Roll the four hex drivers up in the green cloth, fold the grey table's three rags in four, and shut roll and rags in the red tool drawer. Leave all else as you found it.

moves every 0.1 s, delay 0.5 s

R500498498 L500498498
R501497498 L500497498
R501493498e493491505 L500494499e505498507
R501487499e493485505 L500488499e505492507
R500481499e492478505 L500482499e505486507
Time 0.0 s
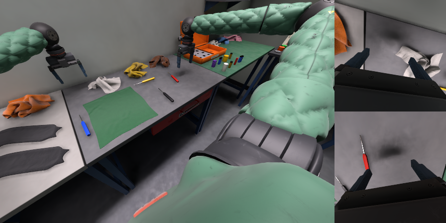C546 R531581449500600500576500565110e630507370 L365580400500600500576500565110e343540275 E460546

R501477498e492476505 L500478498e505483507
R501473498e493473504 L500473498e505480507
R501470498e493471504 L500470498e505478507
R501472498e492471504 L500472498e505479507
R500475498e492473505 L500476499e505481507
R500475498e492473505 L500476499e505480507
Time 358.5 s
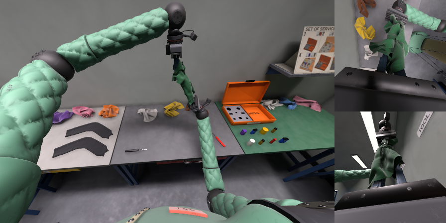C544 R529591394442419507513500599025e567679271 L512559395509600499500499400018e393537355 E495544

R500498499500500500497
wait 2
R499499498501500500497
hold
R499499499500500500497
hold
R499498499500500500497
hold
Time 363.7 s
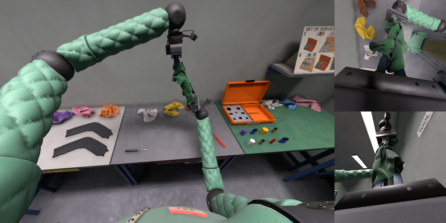C544 R529591394442419507513499599014e566679271 L512559395509600499500499400018e393537355 E495544

hold
hold
hold
hold
hold
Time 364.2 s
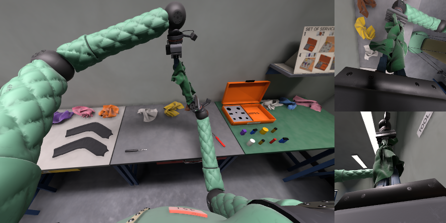C544 R529591394442419507513500599002e566679271 L512559395509600499500499400018e393537355 E495544

hold
hold
hold
hold
hold
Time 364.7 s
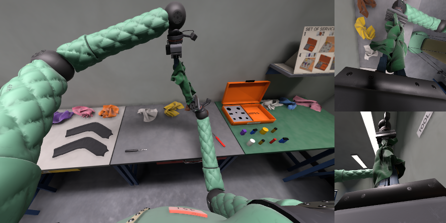C544 R529591394442419507513500599002e566679271 L512559395509600499500499400018e393537355 E495544

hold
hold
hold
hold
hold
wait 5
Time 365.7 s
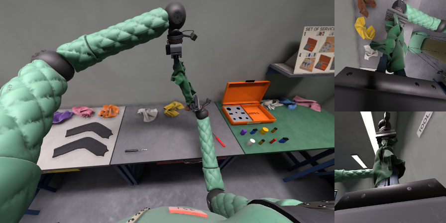C544 R529591394442419507513500599002e566679271 L512559395509600499500499400018e393537355 E495544

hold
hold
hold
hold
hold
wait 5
